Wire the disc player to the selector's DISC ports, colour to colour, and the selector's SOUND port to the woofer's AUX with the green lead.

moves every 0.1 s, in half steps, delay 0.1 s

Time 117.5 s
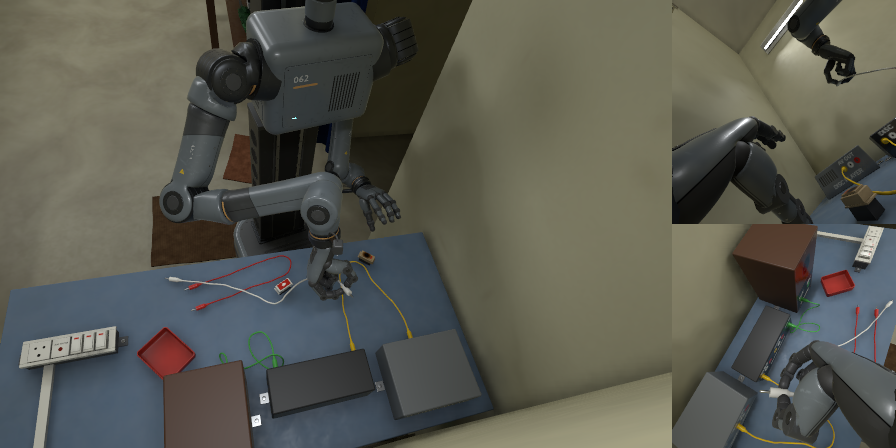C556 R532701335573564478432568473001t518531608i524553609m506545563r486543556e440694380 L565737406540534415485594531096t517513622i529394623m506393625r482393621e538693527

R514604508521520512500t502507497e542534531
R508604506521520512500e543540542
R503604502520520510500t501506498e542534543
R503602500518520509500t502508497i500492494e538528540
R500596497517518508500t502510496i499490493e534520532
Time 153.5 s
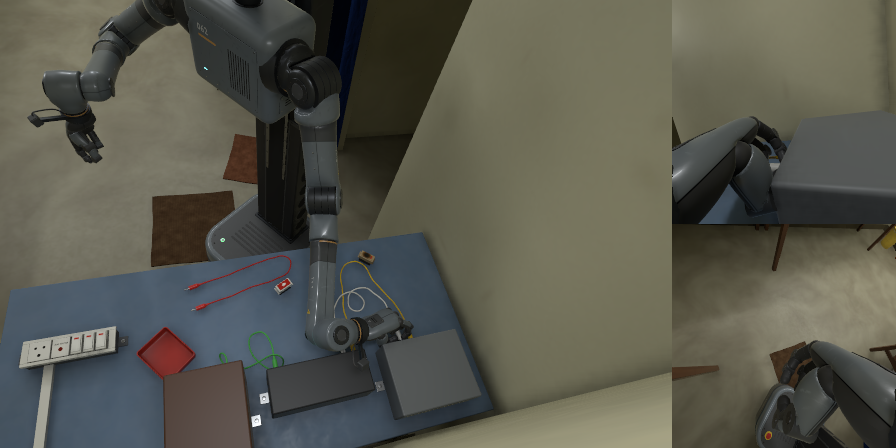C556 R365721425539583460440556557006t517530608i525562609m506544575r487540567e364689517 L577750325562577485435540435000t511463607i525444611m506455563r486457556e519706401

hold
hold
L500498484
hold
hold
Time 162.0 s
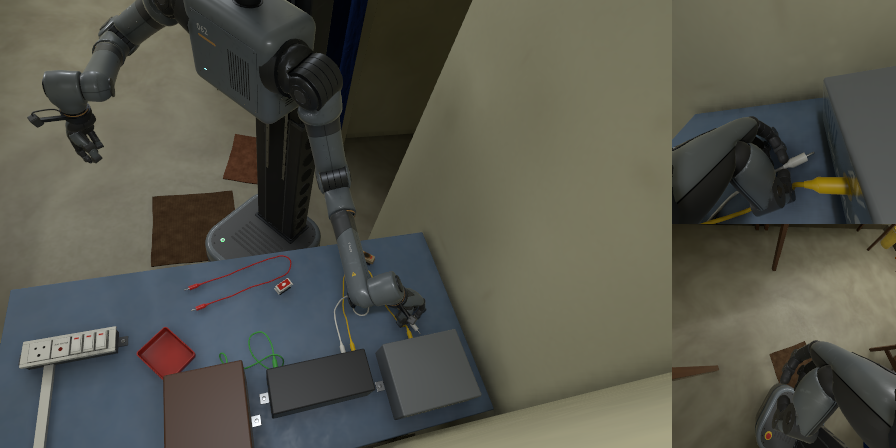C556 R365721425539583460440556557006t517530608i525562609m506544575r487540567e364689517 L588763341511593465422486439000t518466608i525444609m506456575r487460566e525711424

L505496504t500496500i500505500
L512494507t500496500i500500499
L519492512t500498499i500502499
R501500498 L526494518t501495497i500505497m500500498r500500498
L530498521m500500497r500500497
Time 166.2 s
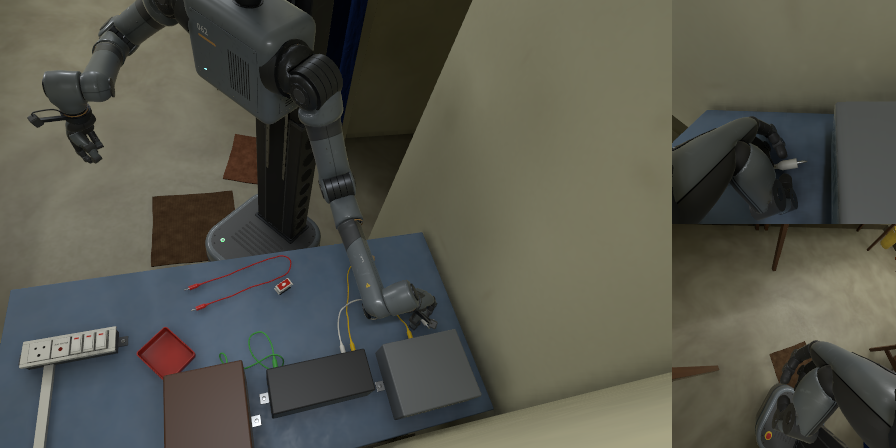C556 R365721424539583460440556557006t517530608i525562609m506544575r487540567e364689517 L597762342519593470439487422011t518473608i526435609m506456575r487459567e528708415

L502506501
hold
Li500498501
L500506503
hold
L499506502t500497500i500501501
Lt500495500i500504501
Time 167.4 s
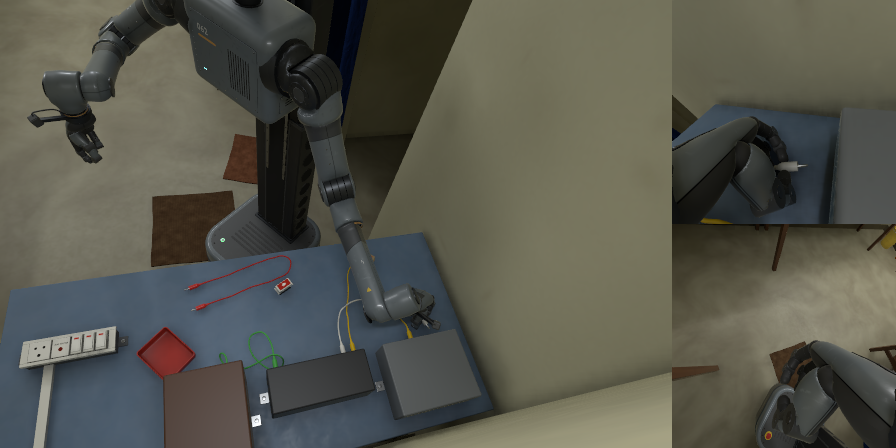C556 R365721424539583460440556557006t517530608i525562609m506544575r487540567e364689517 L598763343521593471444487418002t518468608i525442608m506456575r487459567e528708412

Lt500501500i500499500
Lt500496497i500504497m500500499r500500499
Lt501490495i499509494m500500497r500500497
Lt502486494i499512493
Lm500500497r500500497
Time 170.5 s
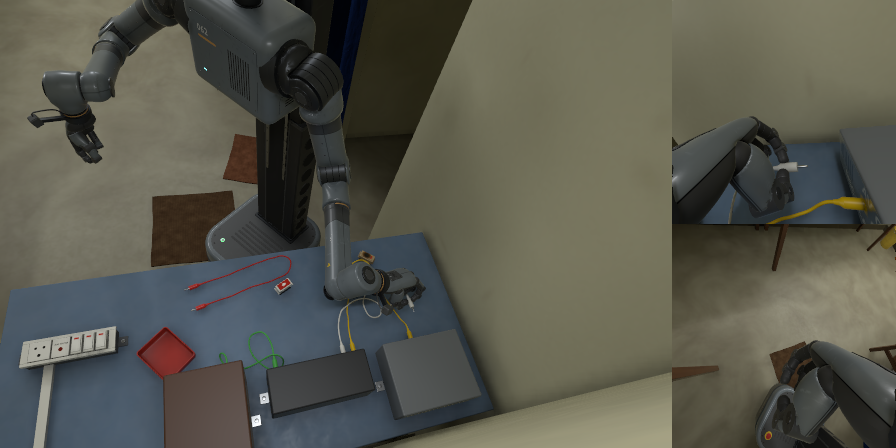C556 R365721424539583460440556557006t517530608i525562609m506544575r487540567e364689517 L581741347546586478426523437000t517466607i525445608m506455563r486457556e526711430

L468546498509504479500t503493497i499507495
L477542497507500485500t503495498i500505497
L486534499505500491500
L494518498
L499506494500500500500
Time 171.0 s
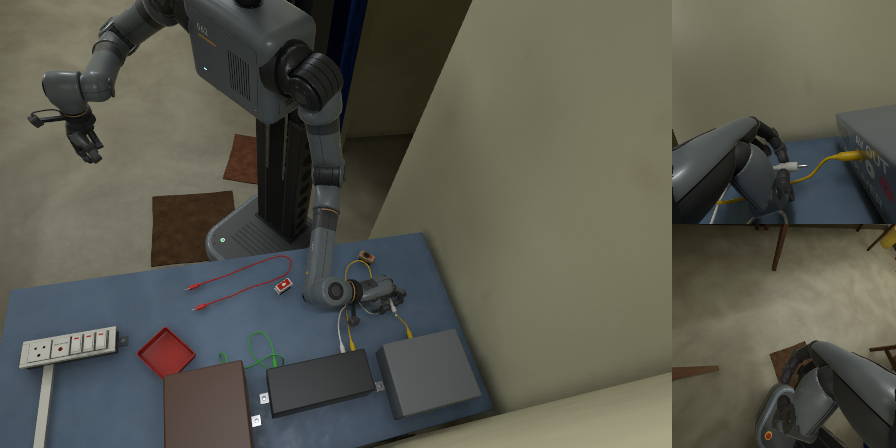C556 R365721424539583460440556557006t517530608i525562609m506544575r487540567e364689517 L574751347560578483430542442000t517466607i525445608m506455563r486457556e522712429

L501500493
L501500496
hold
hold
hold
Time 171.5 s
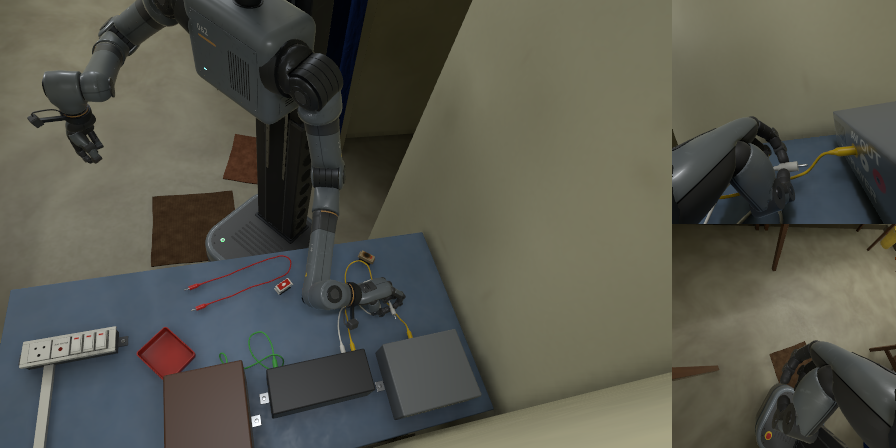C556 R365721424539583460440556557006t517530608i525562609m506544575r487540567e364689517 L574752346560578483430542443000t518466607i525445608m506455563r486457556e522712427

L501498488
L503496477503502500500
L504494465504504501500
L505496461504506501500
L507496462
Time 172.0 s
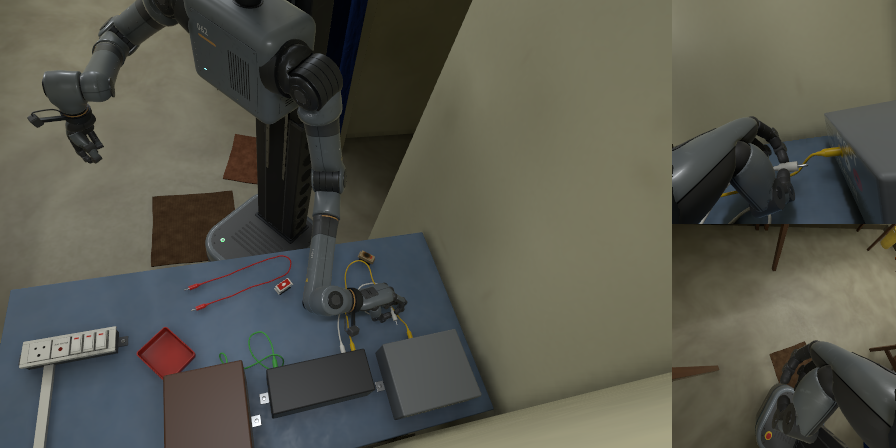C556 R365721424539583460440556557006t517530608i525562609m506544575r487540567e364689517 L574751341559579484428543445000t518466607i525445608m506455563r486457556e523712423

L507498465502504501500
L506498469
L504498475
L505498481
L503500487
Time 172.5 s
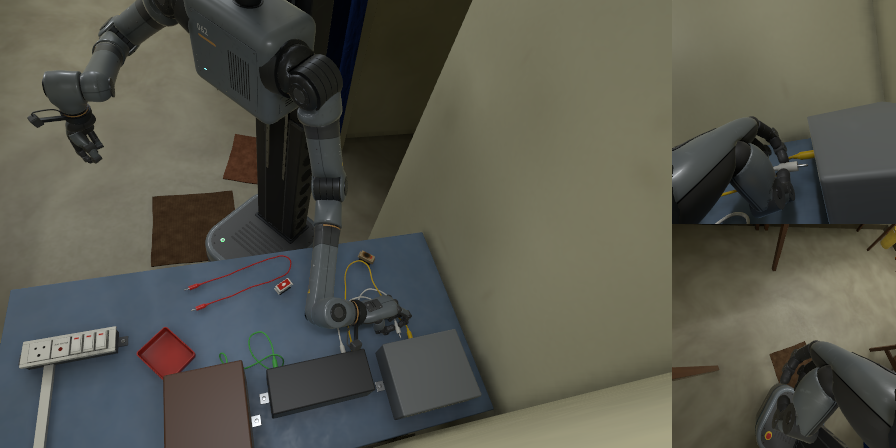C556 R365721424539583460440556557006t517530608i525562609m506544575r487540567e364689517 L576751332559579483427543447000t518466607i525445608m506455563r486457556e523710415

hold
L501500498
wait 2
L498500499
L498500496
L499500494
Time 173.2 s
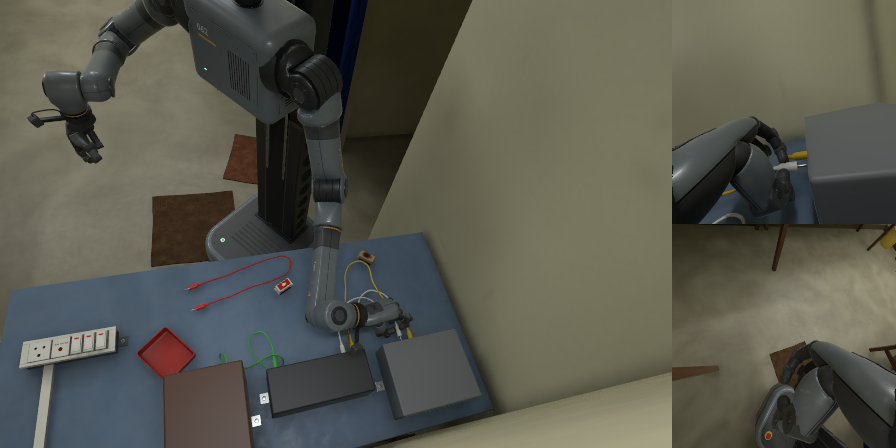C556 R365721424539583460440556557006t517530608i525562609m506544575r487540567e364689517 L576751331559579483427543447000t518466607i525445608m506455563r486457556e523710413

L502498494
L501500496
L499500494
L501500493t502493497i500507495
Lt502492496i499509494
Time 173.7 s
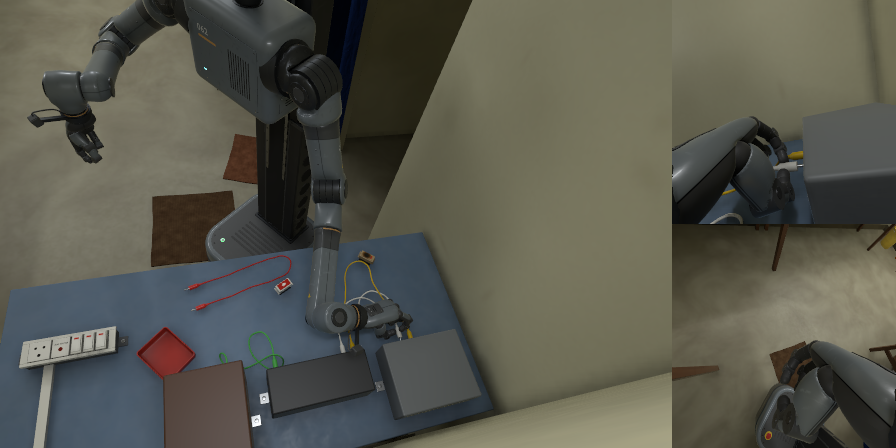C556 R365721425539583460440556557006t517530608i525562609m506544575r487540567e364689517 L576751330559579483427543447000t517466607i525445608m506455563r486457556e523709412

L502500494t502490496i499510494
Lt503489495i499511493
Lt504488495i499512492
Lt504487494i499513491
L499500494
hold
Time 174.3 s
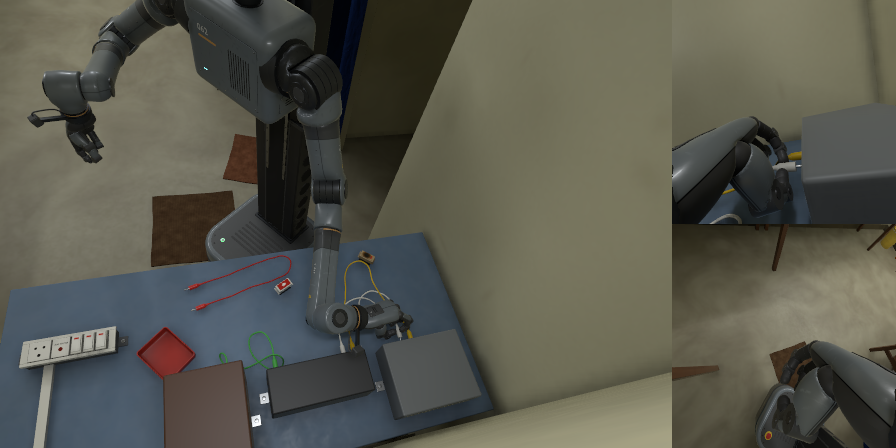C556 R365721425539583460440556557006t517530608i525562609m506544575r487540567e364689517 L577751330559579483427543447000t516465607i525445608m506455563r486457556e523709412

L500500497
L499500502
L497500508
L495498509t505490495i499512492
L495498509t504494498i499508495
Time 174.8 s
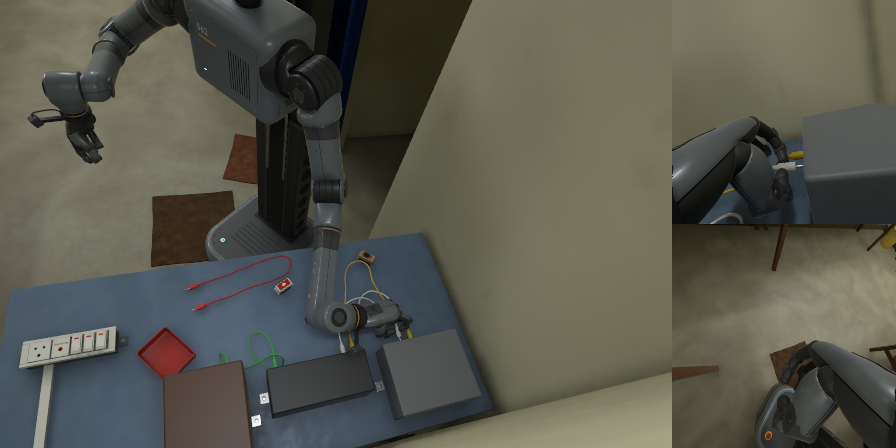C556 R365721424539583460440556557006t517530608i525562609m506544575r487540567e364689517 L576751330559579483427543447000t516465607i525445608m506455563r486457556e523709412

L496498505t504496499i500506496
L499498502
R501500498
Lt502495498
hold
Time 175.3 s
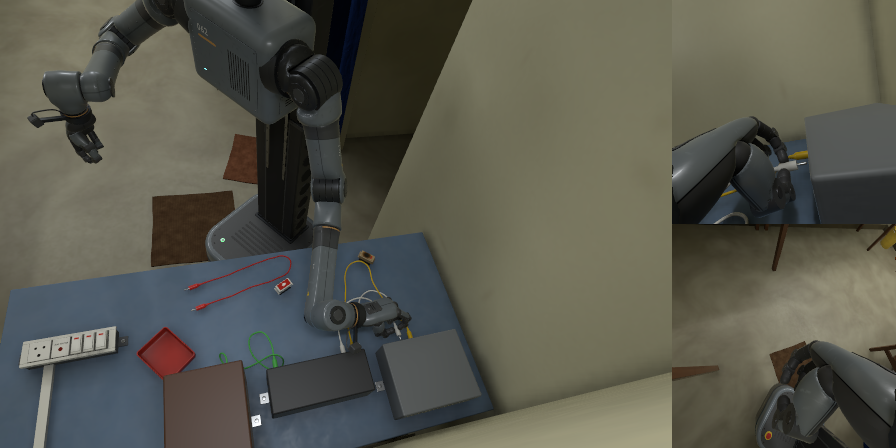C556 R365721424539583460440556557006t517530608i525562609m506544575r487540567e364689517 L576750331559579483427543447000t518466608i525445608m506455563r486457556e523710414

hold
L500500497
L498502493
L497502490
L499500492
R499500502 L502500494
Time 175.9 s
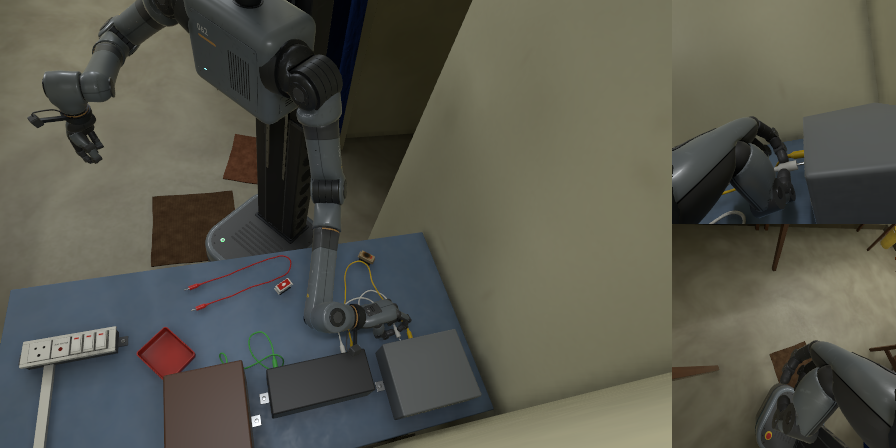C556 R365721424539583460440556557006t517530608i525562609m506544575r487540567e364689517 L575751330559579483427543447000t518466607i525445608m506455563r486457556e522709412

L502500494t502494497i500507496
Lt502492497i499508495
L501500493t502491496i499510494
Lt503490495i499511493
L501500493t503488495i499512492
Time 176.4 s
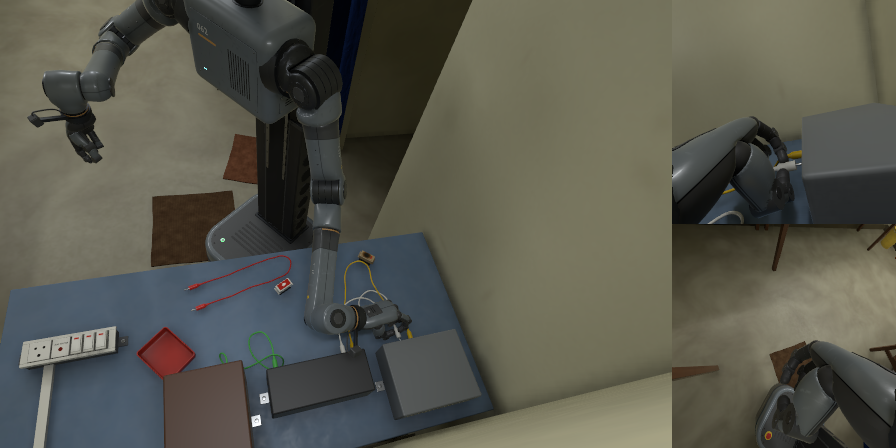C556 R365721425539583460440556557006t517530608i525562609m506544575r487540567e364689517 L576751329559579483427543447000t517466607i525445608m506455563r486457556e522709411

Lt504487494i499513491
hold
Lt504488495
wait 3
L500500490498496499500t505486493i499516489
L501500486496494499500t505483492i499518487
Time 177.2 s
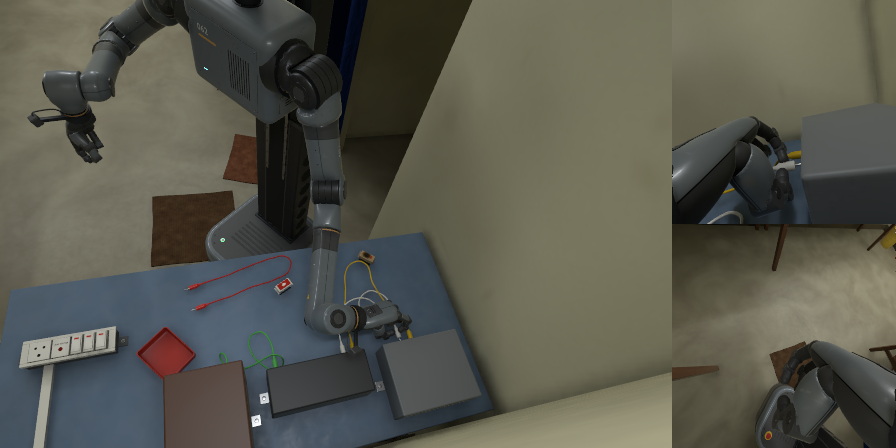C556 R365721425539583460440556557006t517530608i525562609m506544575r487540567e364689517 L576751329559579483427543447000t516465606i525445608m506455563r486457556e522709411

L502500481494492498500t506483491
L502500478491490498500i499518486
L502502478491492498500t507484492
L500502477494494498500
L501500476496494499500t506484491i499518488
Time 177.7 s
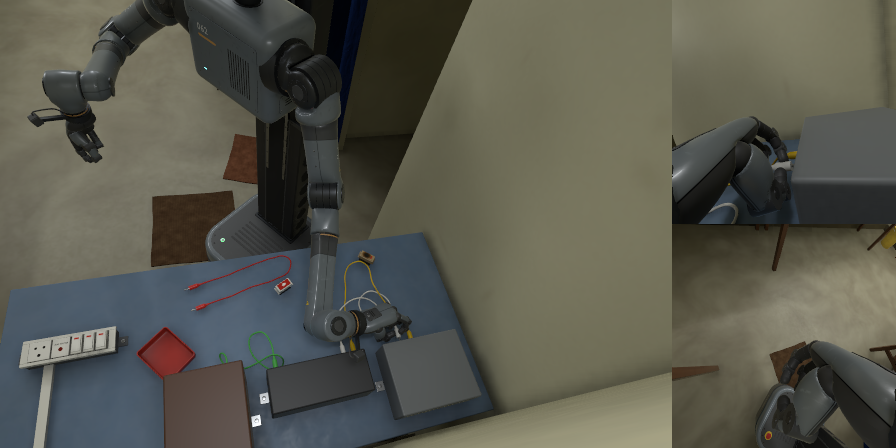C556 R365721425539583460440556557006t517530608i525562609m506544575r487540567e364689517 L576751328561577484433541439000t514463606i525445608m506455563r486457556e520708406

L500500477497494500500
L501500486
L500498487498500499500
L500498487
hold
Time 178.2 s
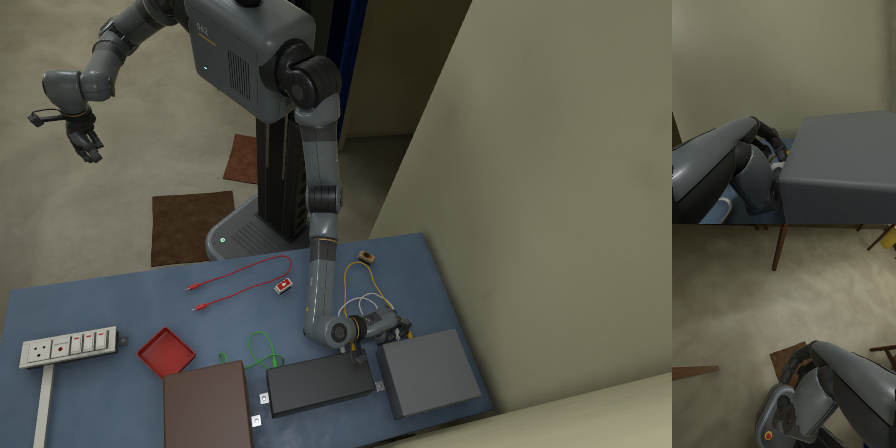C556 R365721425539583460440556557006t517530608i525562609m506544575r487540567e364689517 L576751326563576484435540435000t513462605i525445608m506455563r486457556e519707402

R501500496
hold
hold
L498498486504498501500
L497496485510494503500
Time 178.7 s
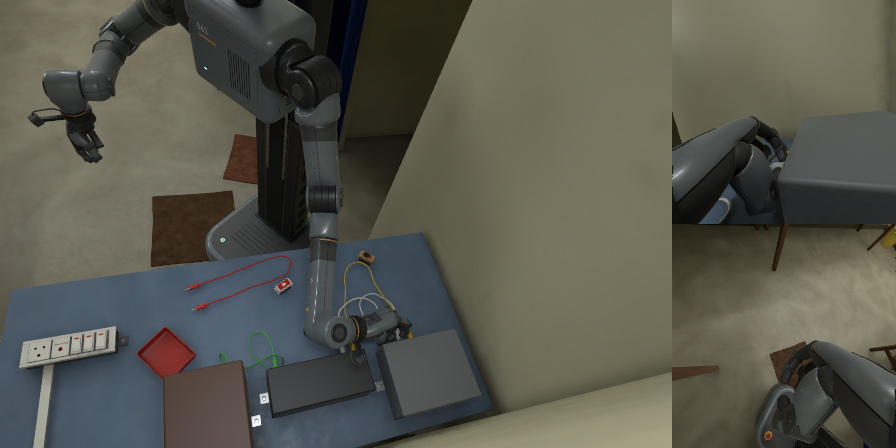C556 R365721425539583460440556557006t517530608i525562609m506544575r487540567e364689517 L577751326563576484435540435000t512462605i525445608m506455563r486457556e519707402

L495496483506490502500
L495500483496490499500
L498502483485500496500
L501504483481512492500
L504502485489520494500
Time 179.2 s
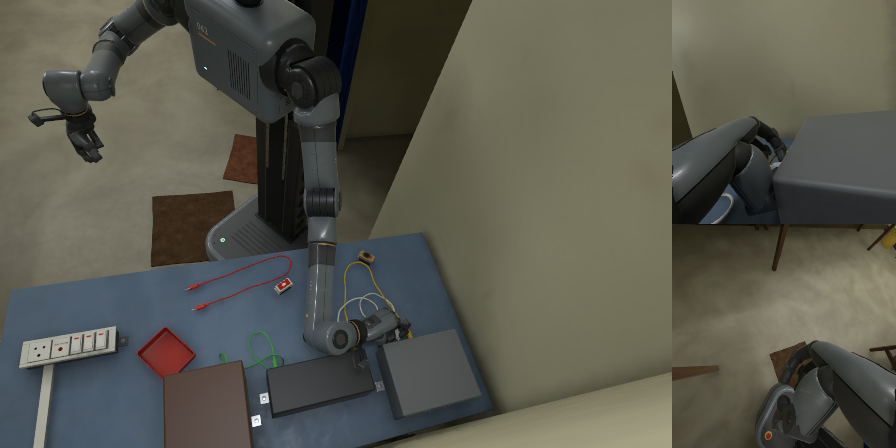C556 R365721425539583460440556557006t517530608i525562609m506544575r487540567e364689517 L576751325563576487439539431000t512461605i525444608m506455563r486457556e518705399

L506498487506524499500
L504494485518512504500
L497492485522494507500
L496494486512488504500
L497500488496492499500
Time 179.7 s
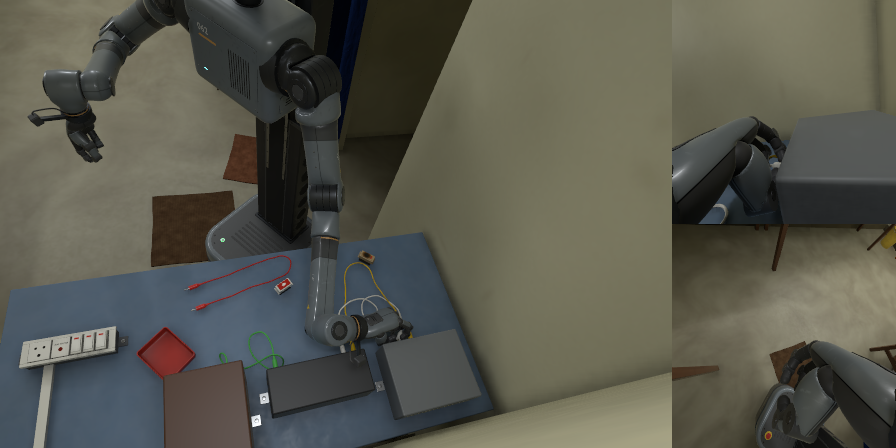C556 R365721425539583460440556557006t517530608i525562609m506544575r487540567e364689517 L577751324561577484432541439000t510461604i525446608m506455563r486457556e520706402

L502504491490496497500
R502500497
hold
R501500496
hold
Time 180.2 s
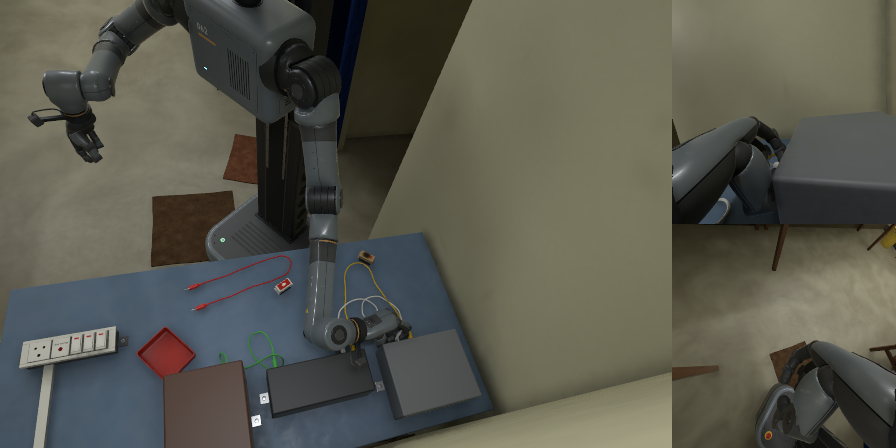C556 R365721425539583460440556557006t517530608i525562609m506544575r487540567e364689517 L576751324562576484435540435000t509461604i525447608m506455563r486457556e519706401

L503500490
hold
L504502488
L503502487
R501500498
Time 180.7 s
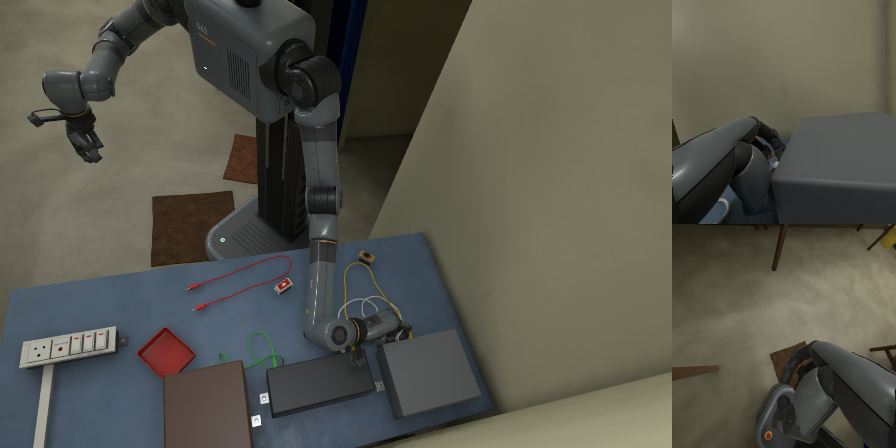C556 R365721425539583460440556557006t517530608i525562609m506544575r487540567e364689517 L577751324563576484435540435000t509461604i525447608m506455563r486457556e519706401

hold
L501500488
hold
hold
L502500491503500500500t513488493i499514490
L501500496503502500500t513489494i499513491
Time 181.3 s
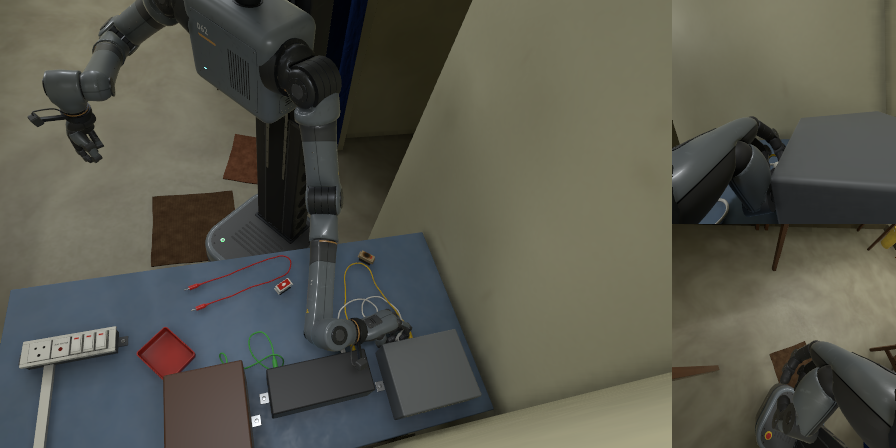C556 R365721425539583460440556557006t517530608i525562609m506544575r487540567e364689517 L577751324562576484435540435000t508460604i525447608m506455563r486457556e519706401

L501500498504502501500i499512492
L500500500504502501500t513490495
L500500500502502501500i499511492
Lt512490495
L504502498
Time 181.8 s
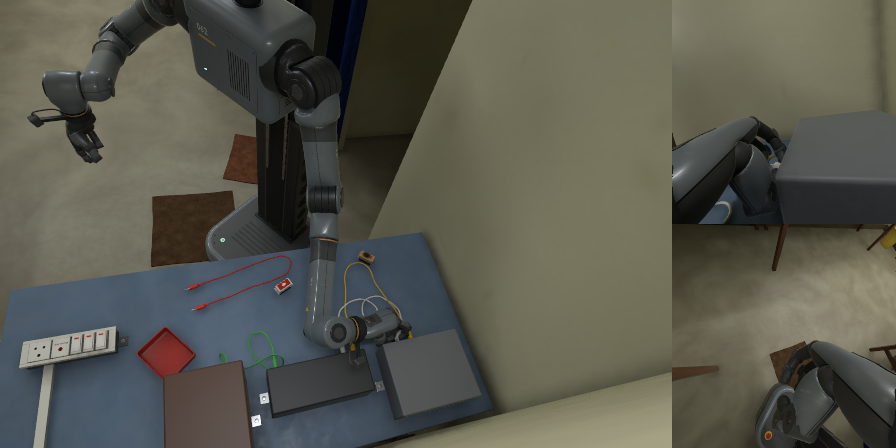C556 R365721425539583460440556557006t517530608i525562609m506544575r487540567e364689517 L576751324562577483433541438000t510462605i525447608m506455563r486457556e520707403

Li499512492
hold
hold
hold
hold
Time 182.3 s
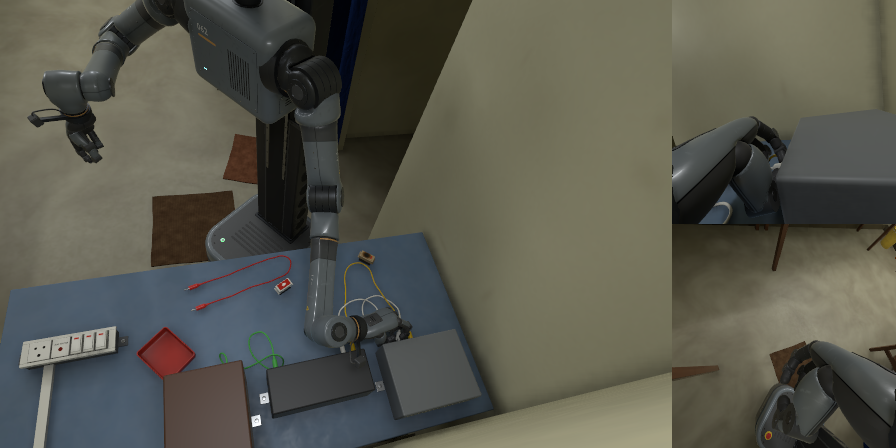C556 R365721425539583460440556557006t517530608i525562609m506544575r487540567e364689517 L577751325562577484433541438000t511462605i525446608m506455563r486457556e520707403

L499500494
hold
hold
L500498497
L499498502
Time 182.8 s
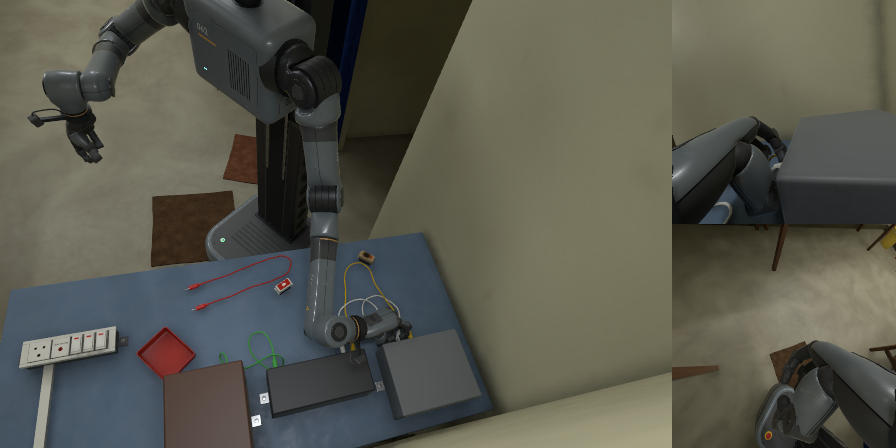C556 R365721425539583460440556557006t517530608i525562609m506544575r487540567e364689517 L576751325562577484433541438000t512462605i525446609m506455563r486457556e520707403

L497500510
L495500519
L494500531t508490495i499511492
L492500539t506494497i499507495
L491500544t506496498i500505496
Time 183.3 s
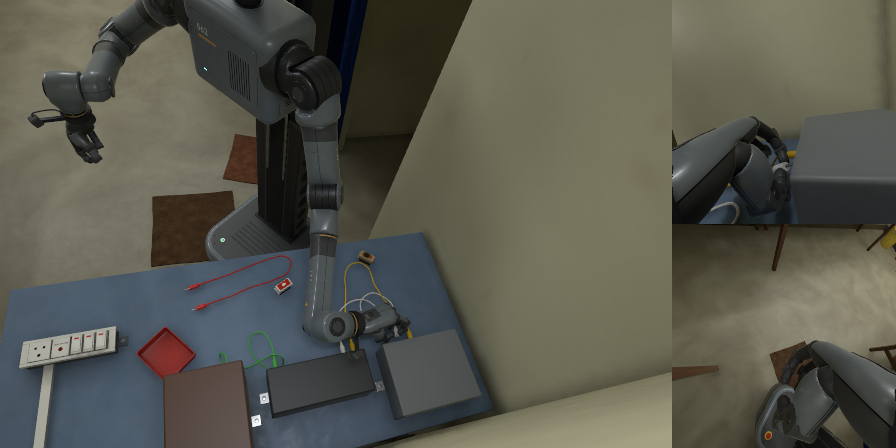C556 R365721424539583460440556557006t517530608i525562609m506544575r487540567e364689517 L575751328561577483433540438000t514464606i525445609m506455563r486457556e520709408

L488500544t505495498
L489500540
L494500533t502494497i499506497e507504533
L495500522
L496500512
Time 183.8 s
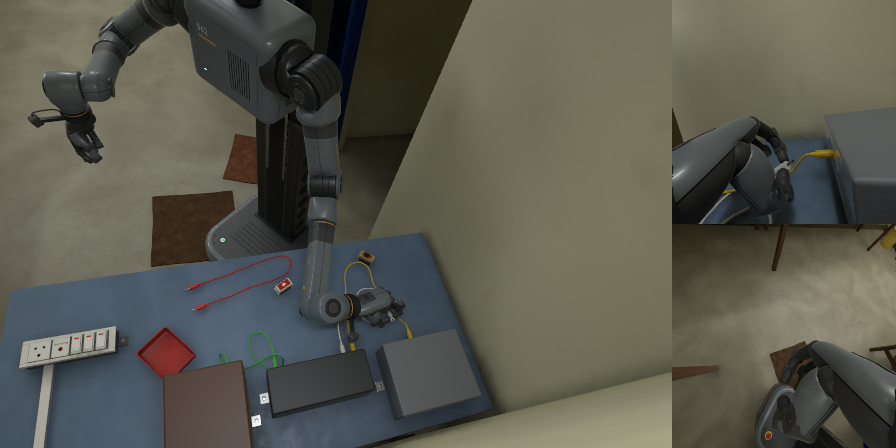C556 R365721424539583460440556557006t517530608i525562609m506544575r487540567e364689517 L573751339562577483433540438000t517466607i525444609m506455563r486457556e521711419

L496500505
hold
hold
hold
L501502498498502509500t501495498i500504498
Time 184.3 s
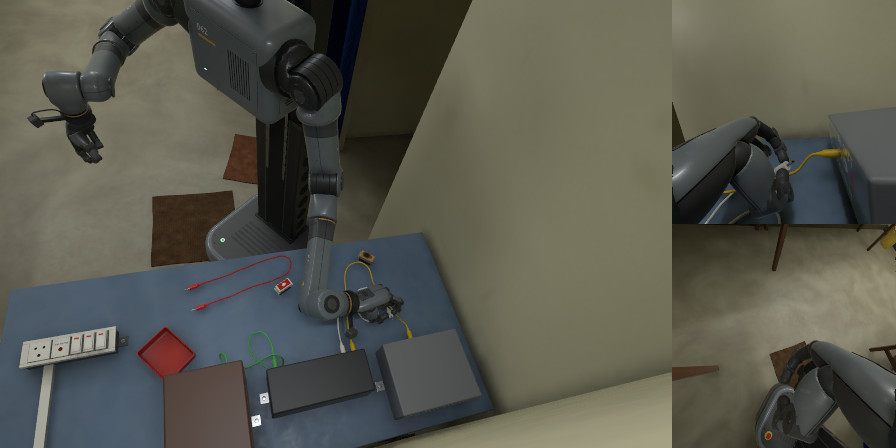C556 R365721424539583460440556557006t517530608i525562609m506544575r487540567e364689517 L572751341562577484433541438000t517466606i525444609m506455563r486457556e521712421

L501504496494506518500
L499508494491508524500
L498510496492510529500t501496498
L498512496492512532500i500503498
L498512493491512531500
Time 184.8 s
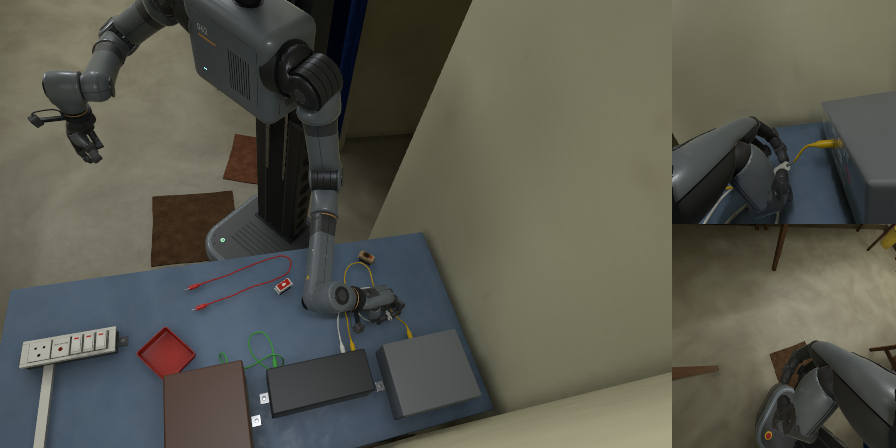C556 R365721424539583460440556557006t517530608i525562609m506544575r487540567e364689517 L571753340544586475422523441000t516465606i525444609m506455563r486457556e521712424

L499514494491510531500
L498516496492510532500
L500516497495512532500e520496516
L502516497495512529500e533494516
L501518496495508522500t501496499e531494509
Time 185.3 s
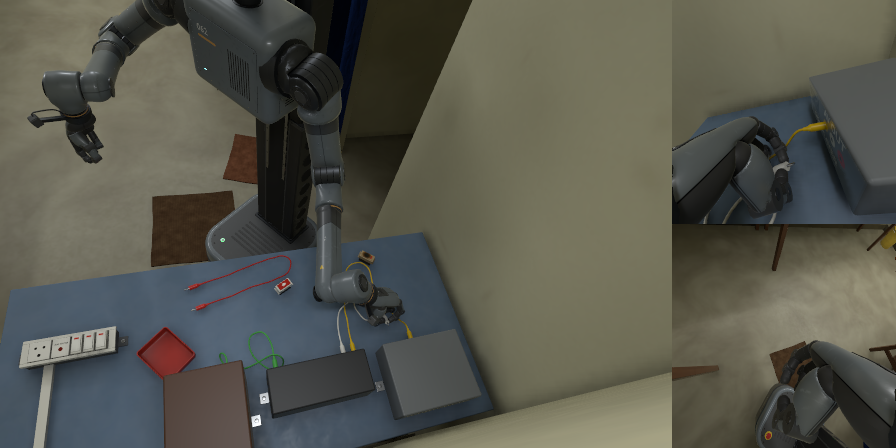C556 R365721424539583460440556557006t517530608i525562609m506544575r487540567e364689517 L570757338515593466414495449000t515465606i525444609m506455563r486457556e522712429

L501520496499504514500t501497499i500503499e520494503
L499518494t501496499i500504499e517494498
L501516496e514494498
L501512498t503496499i500506497e508498499
L500508500
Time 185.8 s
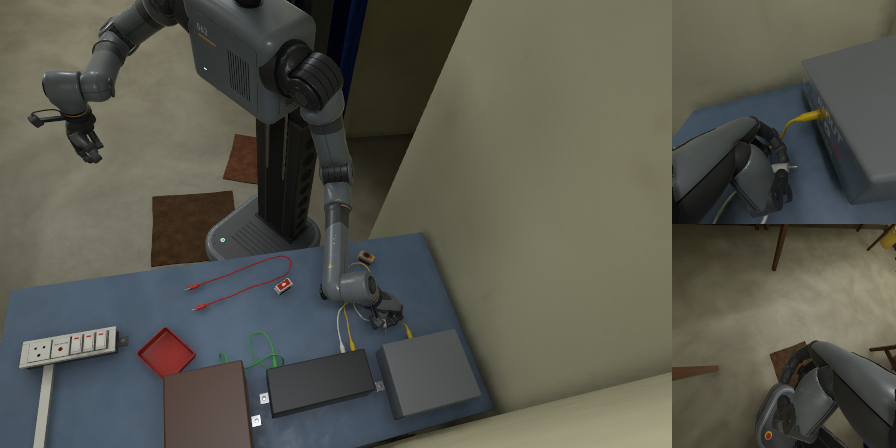C556 R365721424539583460440556557006t517530608i525562609m506544575r487540567e364689517 L570762336505593465413487452000t515465607i525444609m506455563r486457556e528710430

hold
Lt502495498
L500504500t502494498i499507497
Lt502493497i499508496
Lt502492497
Lt502495498i500504497m500500503r500501503
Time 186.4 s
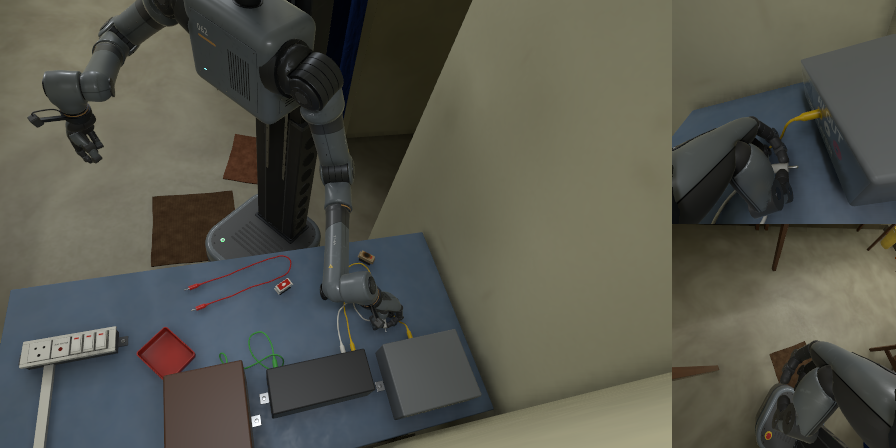C556 R365721424539583460440556557006t517530608i525562609m506544575r487540567e364689517 L570762336505593465413487452000t516466607i525445609m506455563r486457556e528710430

Lt502501500i501496499m500500506r500503506
Lt502505500i501491500m500502509r500501507
Lt502506501i501491501m500501508r500500507
Lt501506501i501492501r500500506
Lt500503501i501494502m500499503
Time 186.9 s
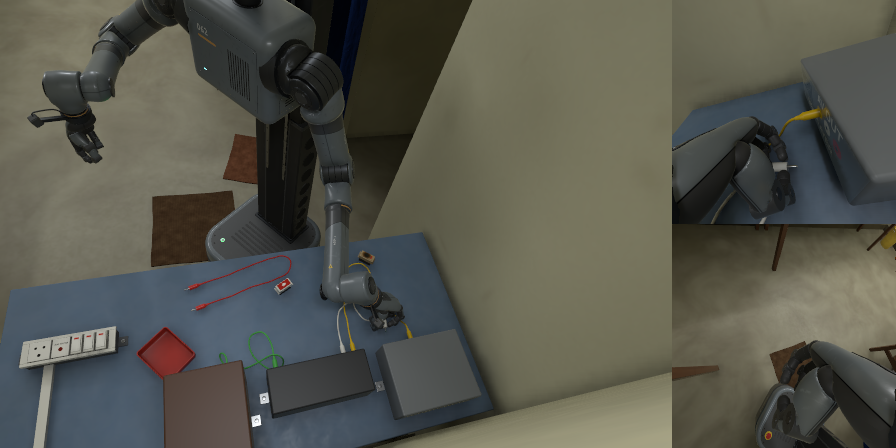C556 R365721424539583460440556557006t517530608i525562609m506544575r487540567e364689517 L570763336505593465413487452005t518469607i525439608m506457572r487459563e528710430

Lt499500500i500495501r500501503
L500502500499500502500
L502502501i500496502
L503500502
L501500508i500498502
